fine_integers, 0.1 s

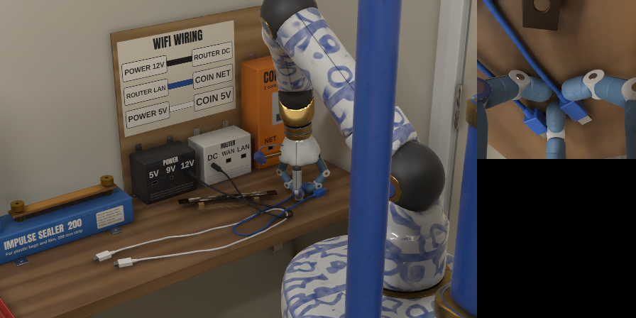R 533 -77 0, 5 -10 -99, 79 -60 10, 14, tips 0 -14 132, 12 7 133, -14 8 133. Base. Camera -832 681 790, 83 -37 -41, -41 -91 -2
53285,-7746,24,27181,13463,-32,1360,0,-1368,13216,1239,701,13309,-1448,786,13308,0,0,0

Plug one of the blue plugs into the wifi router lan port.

53292,-7765,-188,27168,13462,-41,1133,0,-965,13268,1236,771,13305,-1440,821,13216,10,0,-1
